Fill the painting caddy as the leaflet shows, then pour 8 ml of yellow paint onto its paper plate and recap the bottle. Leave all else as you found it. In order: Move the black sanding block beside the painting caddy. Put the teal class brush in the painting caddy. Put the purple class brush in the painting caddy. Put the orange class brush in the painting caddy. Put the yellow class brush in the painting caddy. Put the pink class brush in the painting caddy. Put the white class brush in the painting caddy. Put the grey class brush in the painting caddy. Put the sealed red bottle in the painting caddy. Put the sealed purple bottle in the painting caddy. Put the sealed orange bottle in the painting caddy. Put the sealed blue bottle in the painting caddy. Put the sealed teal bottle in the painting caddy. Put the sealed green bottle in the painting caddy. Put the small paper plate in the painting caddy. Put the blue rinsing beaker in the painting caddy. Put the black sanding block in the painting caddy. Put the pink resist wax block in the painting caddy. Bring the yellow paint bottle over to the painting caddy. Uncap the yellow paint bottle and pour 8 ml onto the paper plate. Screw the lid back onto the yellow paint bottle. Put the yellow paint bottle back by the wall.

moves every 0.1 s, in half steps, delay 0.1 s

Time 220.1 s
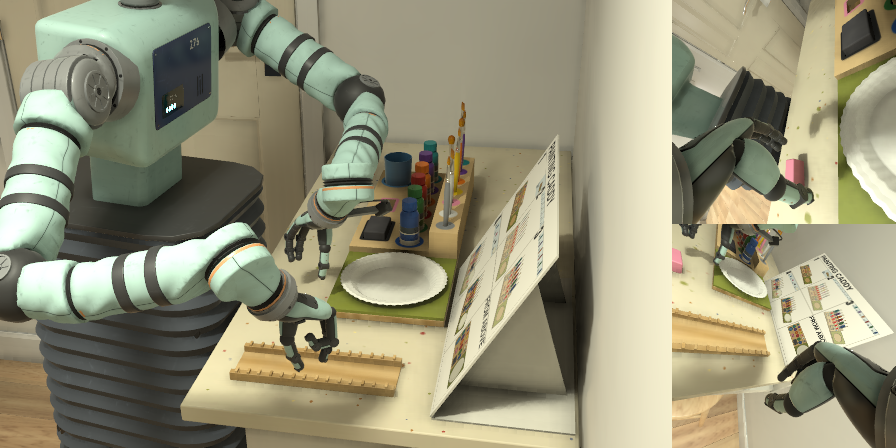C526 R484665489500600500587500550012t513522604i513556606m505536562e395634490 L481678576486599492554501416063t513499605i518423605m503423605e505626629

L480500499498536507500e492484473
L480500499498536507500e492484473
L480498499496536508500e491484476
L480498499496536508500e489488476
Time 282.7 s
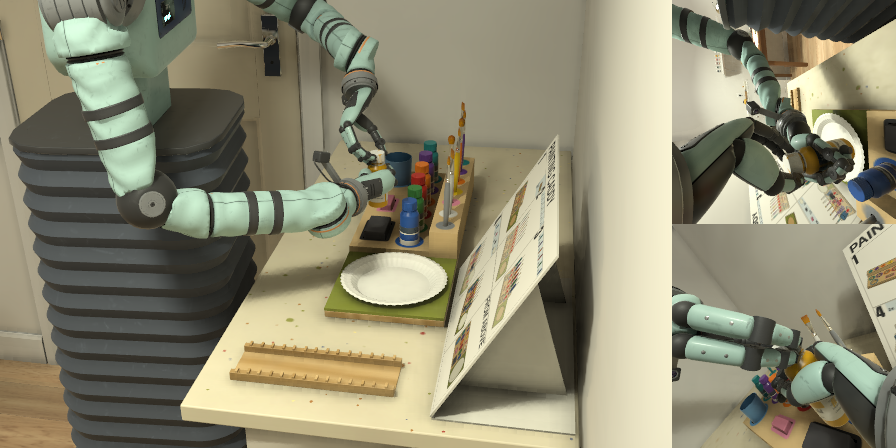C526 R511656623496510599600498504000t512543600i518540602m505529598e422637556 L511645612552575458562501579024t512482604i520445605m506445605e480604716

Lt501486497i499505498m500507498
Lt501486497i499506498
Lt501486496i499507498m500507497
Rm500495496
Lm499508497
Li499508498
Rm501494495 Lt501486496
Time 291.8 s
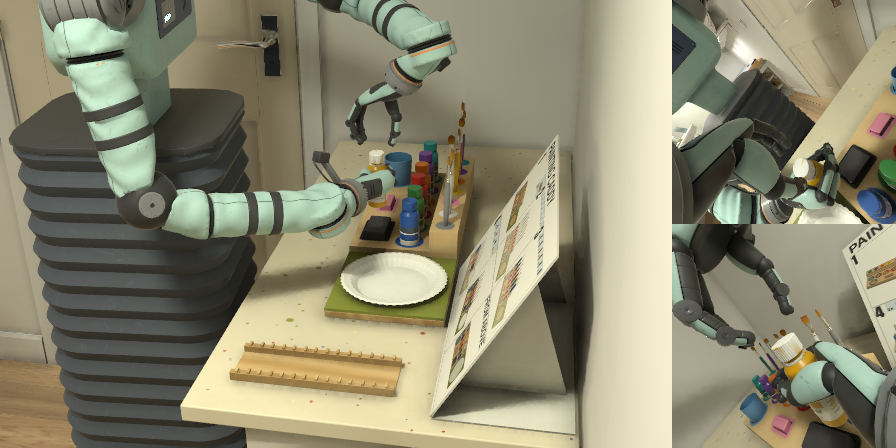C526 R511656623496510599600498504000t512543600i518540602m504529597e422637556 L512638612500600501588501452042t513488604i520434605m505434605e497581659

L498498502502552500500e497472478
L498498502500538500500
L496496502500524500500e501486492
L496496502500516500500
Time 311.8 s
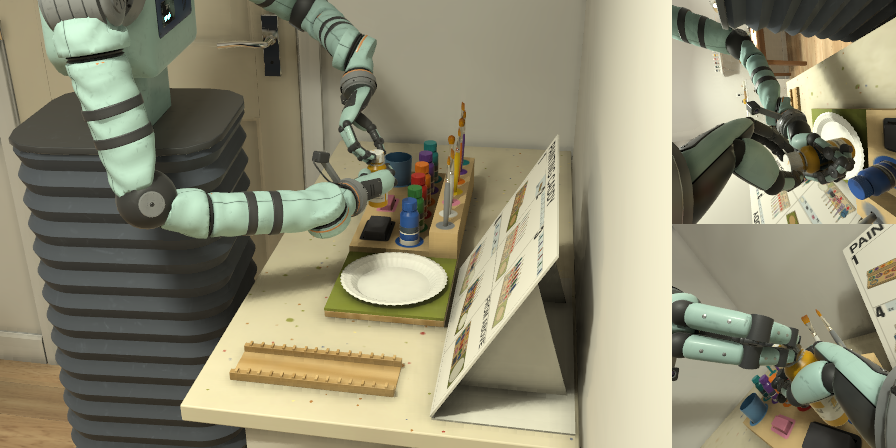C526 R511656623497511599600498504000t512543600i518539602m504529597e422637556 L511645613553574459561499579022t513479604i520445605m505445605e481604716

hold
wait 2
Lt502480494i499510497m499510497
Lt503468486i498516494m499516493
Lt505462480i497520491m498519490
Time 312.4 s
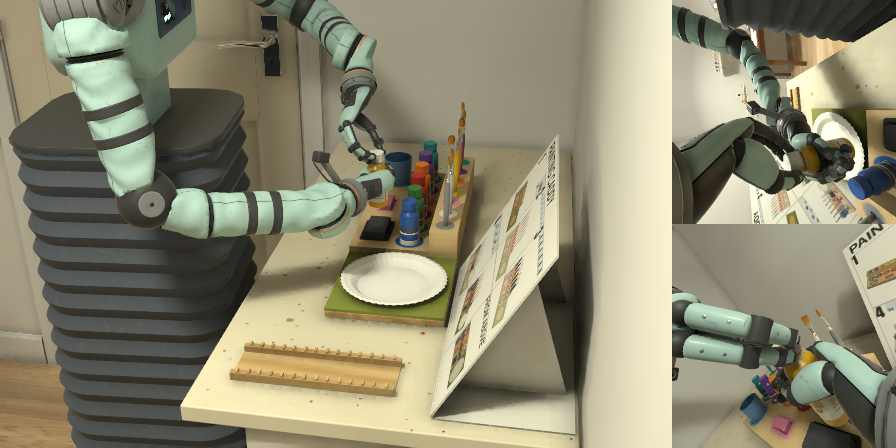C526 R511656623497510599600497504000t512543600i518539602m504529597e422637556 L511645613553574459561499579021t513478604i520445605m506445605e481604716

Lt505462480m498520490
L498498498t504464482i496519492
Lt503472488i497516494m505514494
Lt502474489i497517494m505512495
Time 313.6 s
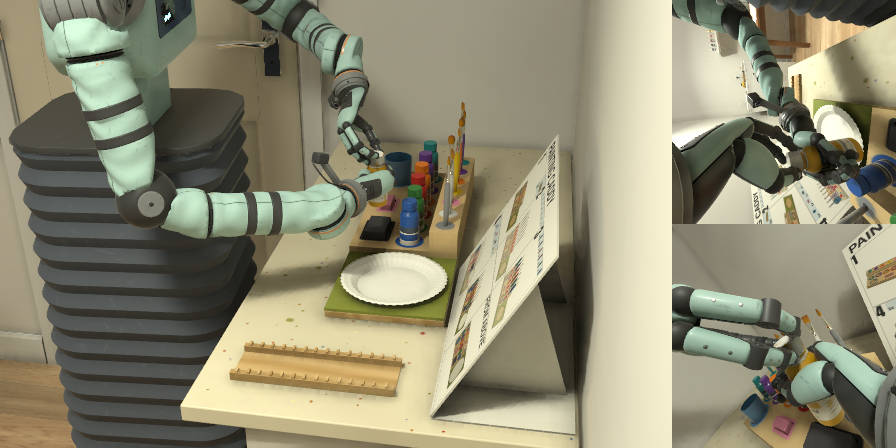C526 R511656624497509600600497503000t512543600i518539602m504529597e422637557 L510644612561573468547500588015t513476604i525448605m504448605e476611715

hold
L498502502
L500502502504498499500t504462480i490522490m497517491
hold
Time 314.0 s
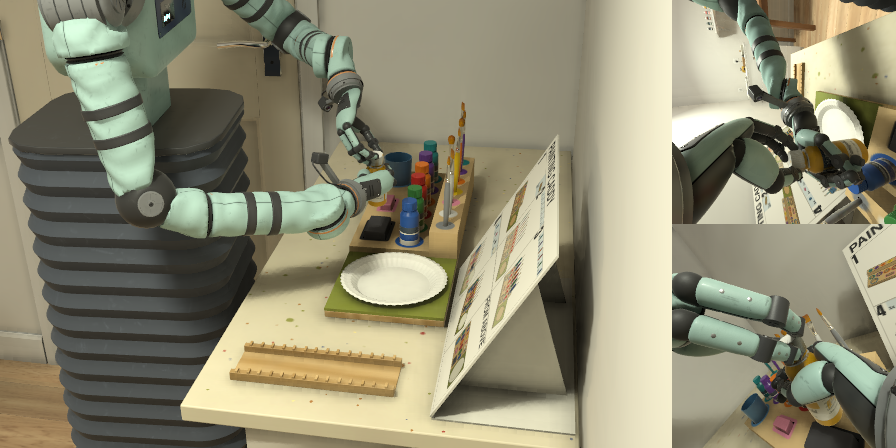C526 R511656624497509600600497503000t512543600i518539602m504529597e422637557 L510644612564572473538501592016t513476604i526448605m508447605e472615713

hold
L496502502504494498500
L496502502504486498500
L498502500504480498500
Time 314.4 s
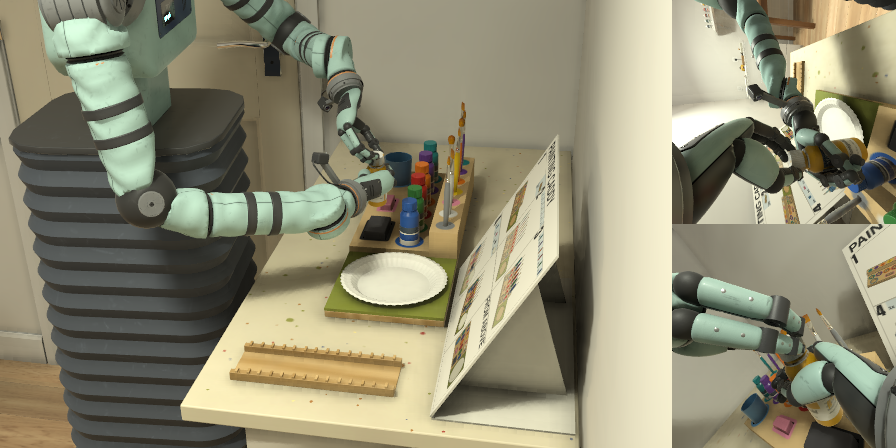C526 R511656624497509600600497504000t512543600i518539602m504529597e422637557 L511644612565572474536500593017t514476604i522446605m508448605e471616713

L498502500501476496500
L498502500501478496500
L498502502504484498500
L500502502
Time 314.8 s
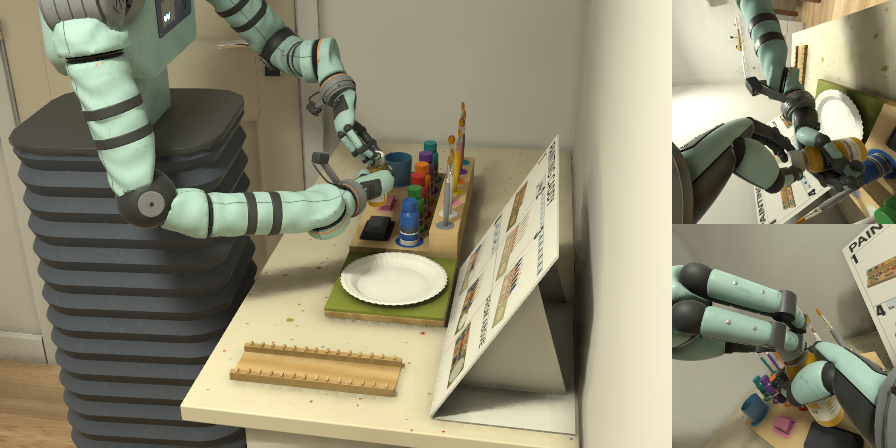C526 R511656624497509600600497504000t512543600i518539602m504529597e422637557 L511644611569570484522500598017t514476604i522446606m507448605e465623709

L500502502502496500500
hold
hold
Lt503471488i496519493m498513494
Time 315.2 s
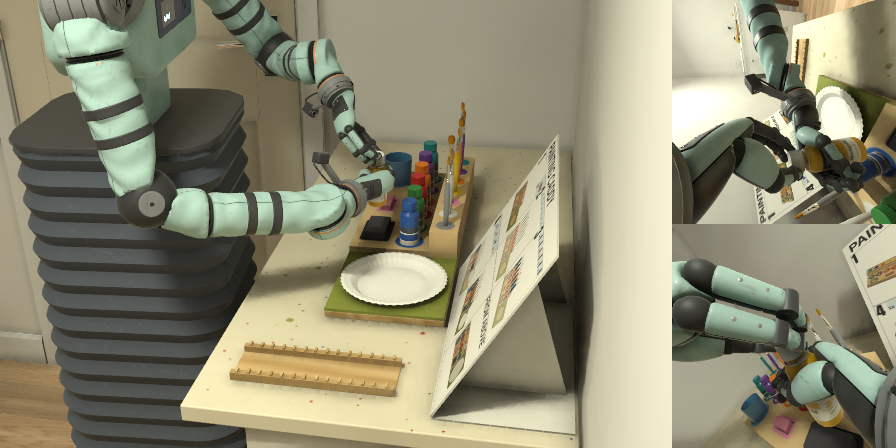C526 R511656624496509600600498504000t512543600i518539602m504529597e422637557 L511644611570570487518500598017t514476604i522446606m507448605e464624707

L498502502t501489497i498507498m499505498
Lt500501500i500499500m500499500
Lt500501500i499498500m501498500
Lt500502500i499498500m501497500
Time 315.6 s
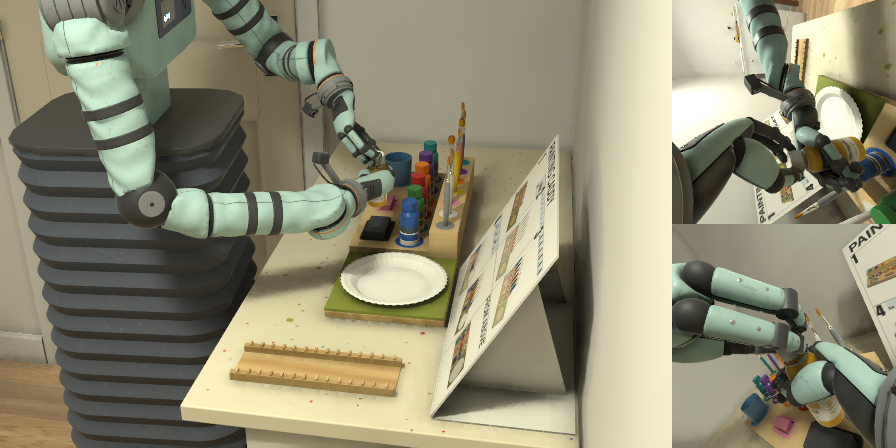C526 R511656624496509599600498504000t512543600i518539602m504529597e422637556 L511644612570570487518500598019t514477604i523445606m506447605e463624707

Li499499500
Lt500505500i499496500m501493501
Lt499509500i499490499m501486501
Lt499513500i498484499m500479501
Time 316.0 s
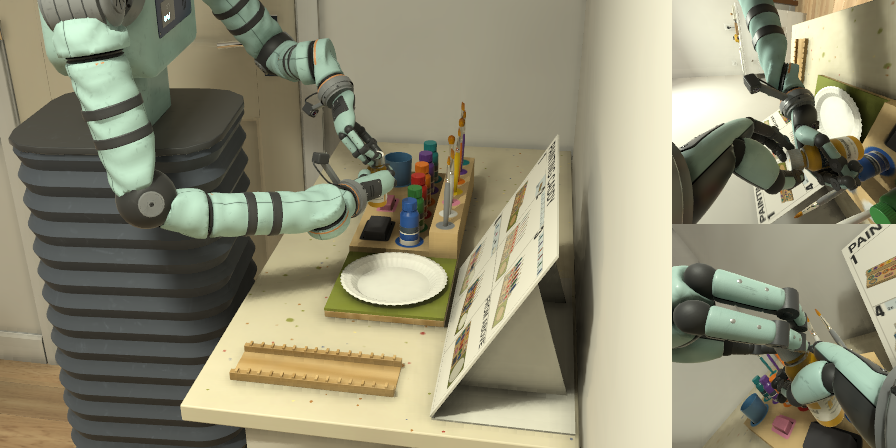C526 R511656623497509600600498504000t512543600i518539602m504529597e422637556 L511644612570570488518499598024t514480604i522441606m506445604e463624707

Li498489499m499478500
Li499496500m499492500
Lt500502500i500501500m499502500
L498494500
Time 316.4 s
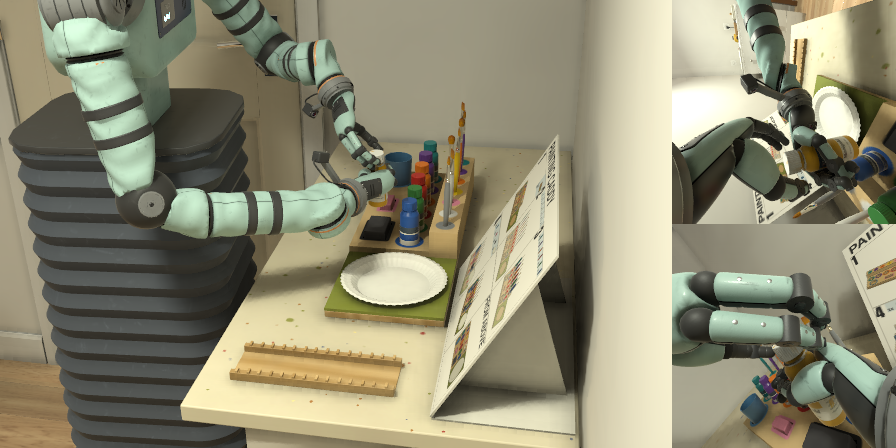C526 R511656623497510599600497504000t512543600i518539602m504529597e422637556 L511645612570570488518499598053t513492604i520428605m506424605e463624707

L498482498i500501500
L498470496m500502500
L497466494
L497470494
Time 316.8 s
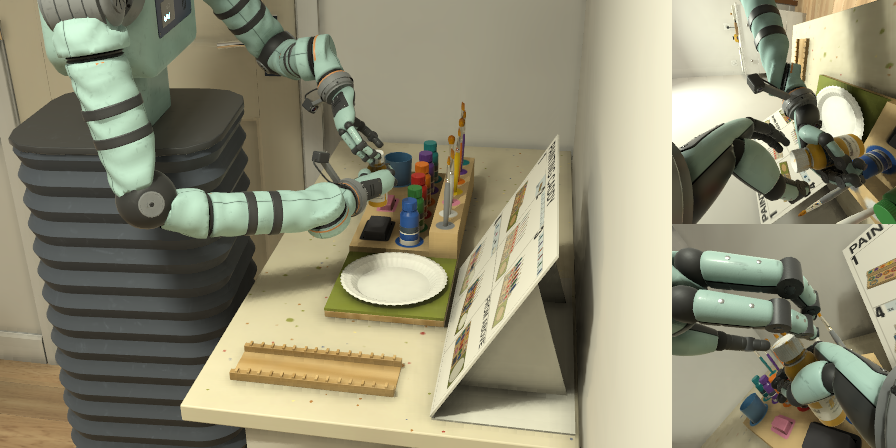C526 R511656623497510599600497504000t512543600i518539602m504529597e422637556 L511641611570570488518499598051t513492604i520429605m505429605e465623707

L498482496
hold
hold
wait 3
L498498502
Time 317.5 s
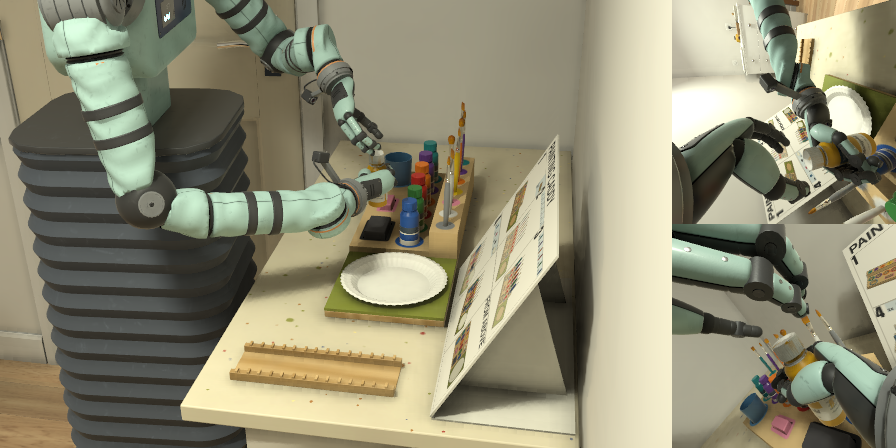C526 R511656623497510599600497504000t512543600i518539602m504529597e422637556 L511638611570570488518499598050t513492604i520429605m505429605e466623706

hold
hold
hold
L498496500502506502500t500499500i500501500m500501500
L498496500505510505500t500489499i500506500m500505499e519484504
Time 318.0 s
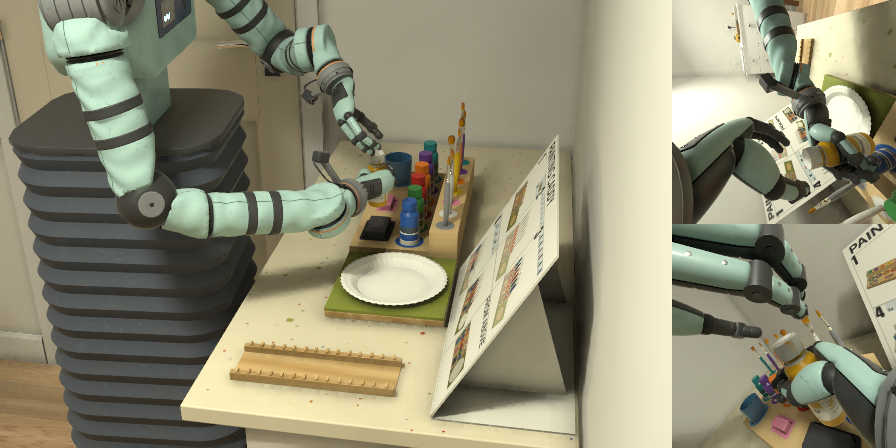C526 R511656623497510599600498504000t512543600i518539602m504529597e422637556 L511638611570570488518499598050t513492604i520429605m505429605e466623706

L500496500505516511500t500498500i500502500m500502500
L500496500508522515500t500492500i500504500m500504500
L500496502513532521500t500502500i500501500m500501501
L502496502518542528500e571428501
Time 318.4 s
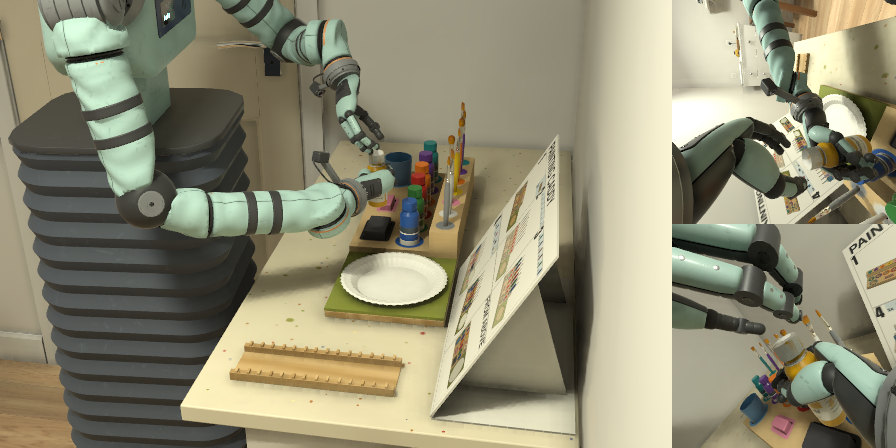C526 R511656623497510599600497504000t512543600i518539602m504529597e422637556 L511638611563576484530496595042t513487604i520433605m505433605e473616708

L504494503522556533500e574420482
L506494501527568537500
L506492499531574536500
L503492496535576534500
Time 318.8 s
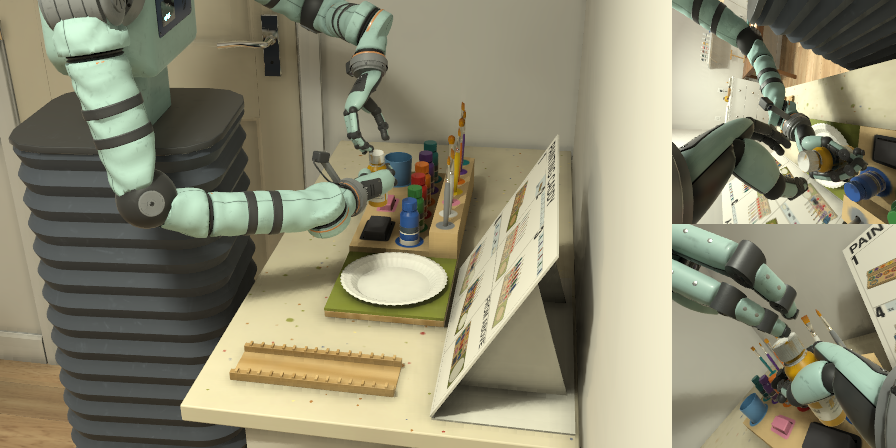C526 R511656623497511599600497504000t512543600i518539602m504529597e422637556 L511638611535591478566492574042t513488604i520434605m505433605e489600704

L501492496538578527500
L499492494539580521500
L497494494536580514500
L498496496529584508500
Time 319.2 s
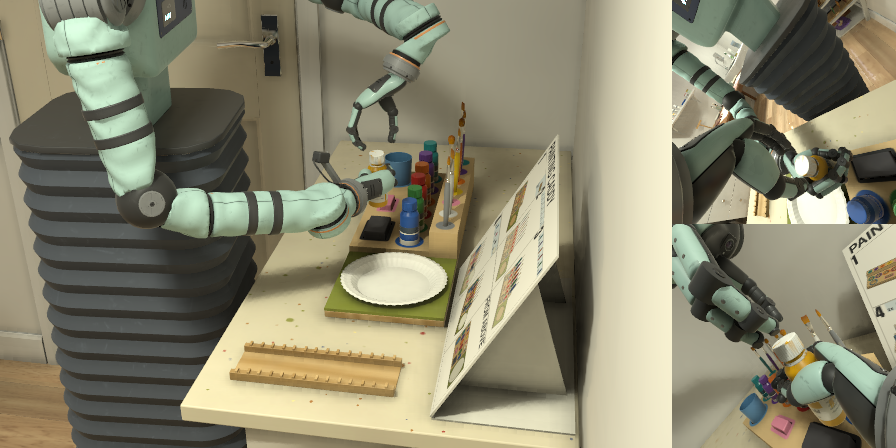C526 R511656623497510599600498504000t512543600i518539602m504529597e422637556 L511638611506600493597496523042t513488604i520434605m505433605e499586680

L498496500519588504500
L498496502510588501500
L496496502504582501500
L496498502502574504500e490478457
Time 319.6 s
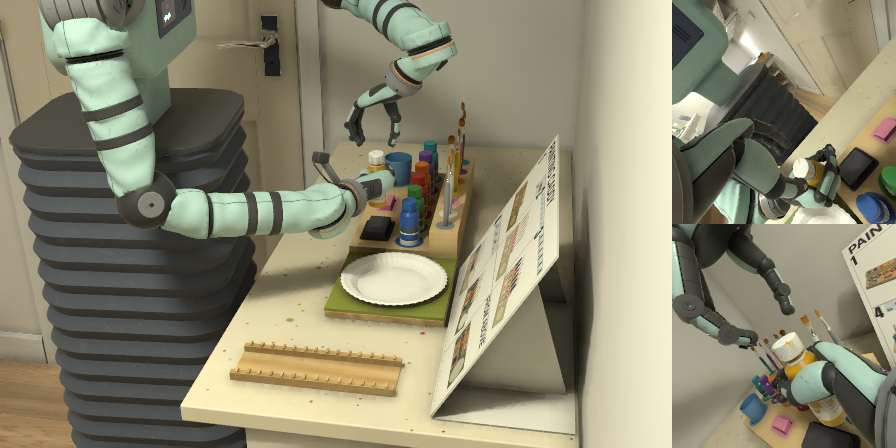C526 R511656623497510599600497504000t512543600i518539602m504529597e422637556 L511638611501600505591501459042t513488604i520434605m505433605e496579658

L498498502502562502500
L498496502502546502500e495484480
L498496502502530500500
L496498502502518500500e497490494
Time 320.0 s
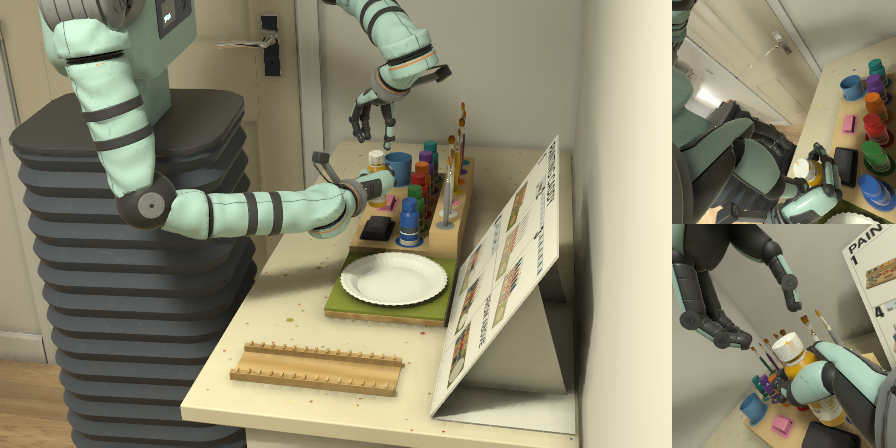C526 R511656623497510599600498504000t512543600i518539602m504529597e422637556 L511638611501600506563504422042t513488604i520434605m505433605e495575652

L496498502500512500500
L498496502500510500500
Ri498478484m501494495
hold
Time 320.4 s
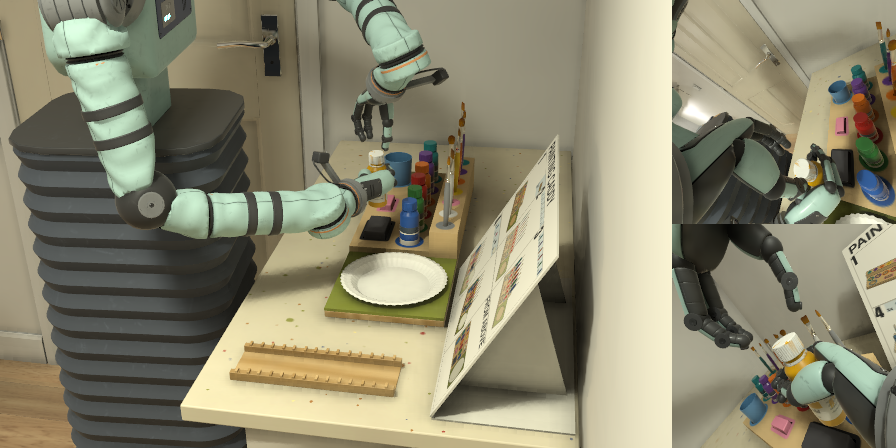C526 R511656623497510599600497504000t512543600i518539602m504529597e422637556 L511638611502600506553504416042t513488604i520434605m505433605e495574651

hold
Rm500495496 L498512502
L498526502
L498530502
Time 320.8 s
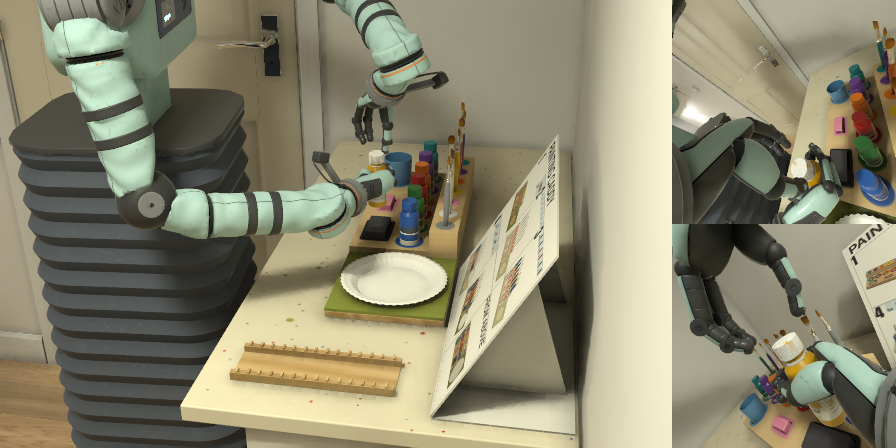C526 R511656623497510599600497504000t512543600i518539602m505529597e422637556 L511640611502600506553504415042t513488604i520434605m505433605e495575651

L496528502
L496516502500500500500
hold
hold
